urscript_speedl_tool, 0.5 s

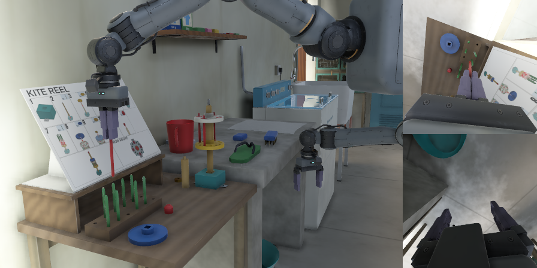R 432 549 1494, 0 100 0, 95 0 31, 94. L -240 192 945, -1 100 0, -95 -1 32, 7. Base. Camera 1147, -1 21 98, 100 3 0

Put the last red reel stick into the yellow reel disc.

speedl(in_tool([0.000, 0.000, 0.000, 0.00, 0.00, 0.00]), a=5) # right
rq_move(0) # right
speedl(in_tool([-0.201, -0.100, -0.078, 0.01, 0.00, 0.08]), a=5) # left
rq_move(255) # left
set_base([0.000, 0.000, 0.000])
